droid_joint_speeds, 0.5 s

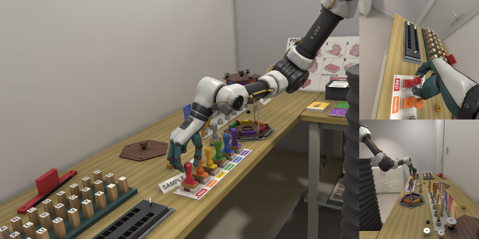R joints -2 35 98 22 -60 21, 440 -441 86, -1 -1 -100, 97 -23 0, 33, tips 15 23 124, 24 70 125, 6 71 125, -10 40 66, -21 39 60. Torso joints 451. Base. Camera 1051 298 546, -60 -74 -32, -75 65 -10

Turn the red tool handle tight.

[0.30, 0.28, -0.42, 1.45, -0.23, -2.05, 0.66, 0.000, 0.000, 0.000, 0.000, 0.000, 0.000, 0.000, 0.000, 0.000, 0.000, 0.000, 0.000, 0.000, 0.000, 0.000, 0.000, 0.000, 0.000, 0.000]
